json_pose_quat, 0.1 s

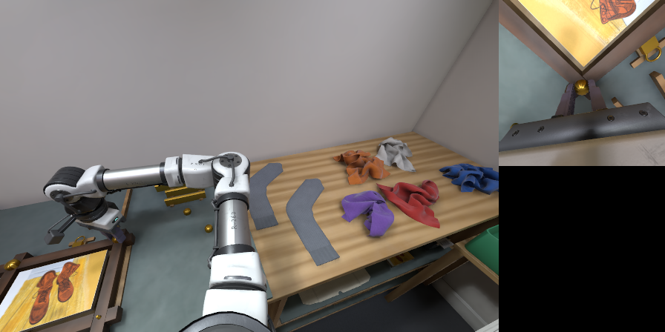R 653 271 905, 0 -1 -100, 51 86 -1, 25. Base. Camera 252 -25 1427, 74 -23 -64, -30 -96 0
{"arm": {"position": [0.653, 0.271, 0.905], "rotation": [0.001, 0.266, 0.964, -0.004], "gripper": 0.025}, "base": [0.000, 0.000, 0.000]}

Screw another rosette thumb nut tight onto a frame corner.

{"arm": {"position": [0.652, 0.270, 0.905], "rotation": [0.004, 0.518, 0.855, -0.005], "gripper": 0.000}}
